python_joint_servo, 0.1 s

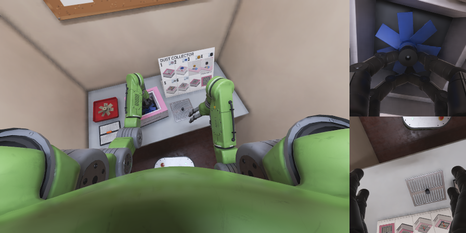R joints -5 -57 89 86 105 165 20, 347 -175 1032, 0 0 -100, 0 100 0, 126, tips 18 -74 147, 18 74 147, -18 74 147, -18 -74 147. L joints -1 12 18 72 134 129 76, 540 193 875, 0 0 -100, -53 85 0, 22, tips 18 19 146, 18 -19 146, -18 -5 141, -18 6 142. Torso joints 800. Base. Camera 93 -3 1623, 41 -2 -91, -5 -100 0
right.servo_j([-0.085, -0.990, 1.559, 1.496, 1.828, 2.880, 0.342])
right.gripper.move(0.126)
right.move_thumb(0.018, -0.074, 0.147)
right.move_index(0.018, 0.074, 0.147)
right.move_middle(-0.018, 0.074, 0.147)
right.move_ring(-0.018, -0.074, 0.147)
left.servo_j([-0.011, 0.214, 0.318, 1.262, 2.334, 2.248, 1.333])
left.gripper.move(0.022)
left.move_thumb(0.018, 0.019, 0.146)
left.move_index(0.018, -0.019, 0.146)
left.move_middle(-0.018, -0.005, 0.141)
left.move_ring(-0.018, 0.006, 0.142)
torso.move(0.800)
base.move(0.000, 0.000, 0.000)

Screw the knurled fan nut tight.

left.servo_j([-0.031, 0.205, 0.363, 1.215, 2.345, 2.230, 0.834])
left.gripper.move(0.007)
left.move_thumb(0.018, 0.001, 0.139)
left.move_index(0.018, 0.008, 0.134)
left.move_middle(-0.018, 0.005, 0.135)
left.move_ring(-0.018, -0.005, 0.136)
